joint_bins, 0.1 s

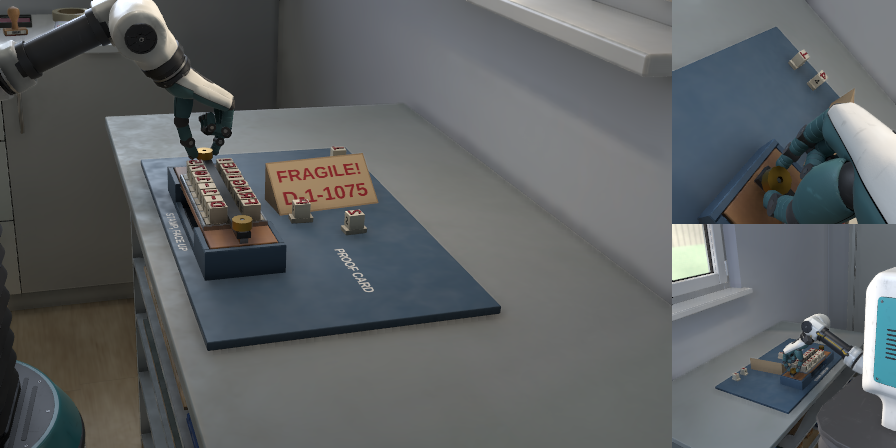R joints 19 14 98 28 -81 -19, 525 -265 86, 0 1 -100, 92 39 0, 10, tips 14 30 124, 15 65 125, 7 44 69, -10 42 62, -22 41 56. Torso joints 412. Base. Camera 473 -1571 548, 18 89 -41, 98 -18 5

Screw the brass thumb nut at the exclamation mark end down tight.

128 128 128 128 128 128 41 128 127 128 128 129 128 128 128 128 128 128 128 128 128 128 128 128 128 128
